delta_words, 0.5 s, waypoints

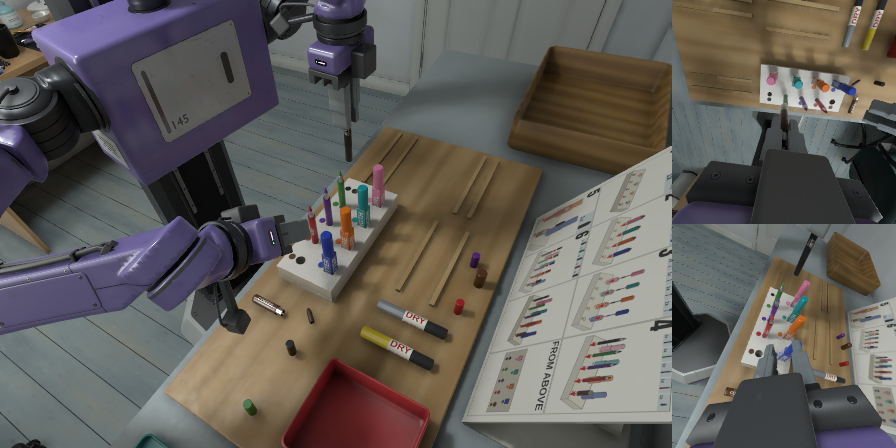R -95 442 384, 44 59 67, 88 -45 -18, 24. L -11 360 544, 0 100 0, -56 0 -83, 11. Base. Camera 610, -6 74 67, 100 7 0

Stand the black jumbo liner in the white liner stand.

R left 33 down 59 near 27 tipnear 36 ccw 38 tipleft 5 L right 7 down 109 away 44 ccw 3 close 11 B500500500
